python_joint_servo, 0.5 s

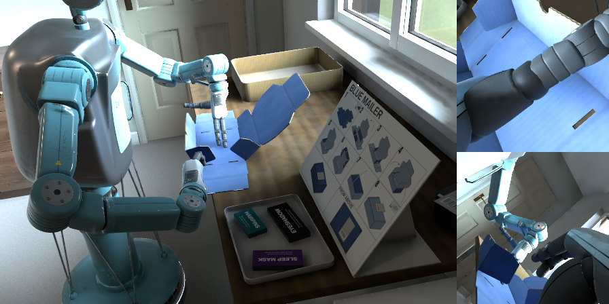R joints 0 66 -17 102 157 -60 -121, 369 -237 814, 22 72 -65, 2 67 75, 67, tips 15 12 124, 21 102 125, 4 86 125. L joints 50 29 -47 106 60 -94 -36, 447 135 770, 2 33 -95, 1 95 33, 96, tips 122 -2 32, 27 -143 96, 6 -159 95. Torso joints 218. Base. Camera 415 -1221 1457, 3 86 -50, 99 -10 -10
right.servo_j([-0.005, 1.154, -0.303, 1.788, 2.732, -1.045, -2.104])
right.gripper.move(0.067)
right.move_thumb(0.015, 0.012, 0.124)
right.move_index(0.021, 0.102, 0.125)
right.move_middle(0.004, 0.086, 0.125)
left.servo_j([0.880, 0.511, -0.821, 1.857, 1.041, -1.648, -0.636])
left.gripper.move(0.096)
left.move_thumb(0.122, -0.002, 0.032)
left.move_index(0.027, -0.143, 0.096)
left.move_middle(0.006, -0.159, 0.095)
torso.move(0.218)
base.move(0.000, 0.000, 0.000)

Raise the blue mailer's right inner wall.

right.servo_j([0.029, 0.905, -0.259, 1.654, 2.514, -1.163, -2.042])
right.gripper.move(0.058)
right.move_thumb(0.015, 0.016, 0.124)
right.move_index(0.021, 0.104, 0.125)
right.move_middle(0.004, 0.077, 0.125)
left.servo_j([0.904, 0.475, -0.885, 1.817, 0.983, -1.701, -0.605])
left.move_thumb(0.122, -0.001, 0.031)
left.move_index(0.026, -0.144, 0.096)
left.move_middle(0.004, -0.151, 0.105)
torso.move(0.217)
